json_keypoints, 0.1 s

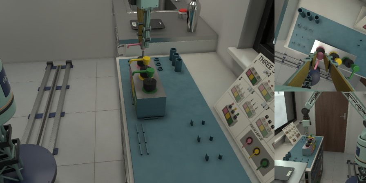R 770 -99 248, 0 0 -100, 5 -100 0, 32. Base. Camera 413 -1088 716, 26 77 -58, 95 -31 0
{"arm": {"points": [770.4, -98.3, 367.8, 769.2, -72.6, 247.7, 771.7, -124.6, 247.8]}, "base": [0.0, 0.0, 0.000]}

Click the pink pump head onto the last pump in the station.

{"arm": {"points": [770.8, -98.4, 365.3, 770.3, -88.8, 245.3, 771.3, -108.8, 245.4]}, "base": [0.1, 0.1, 0.000]}
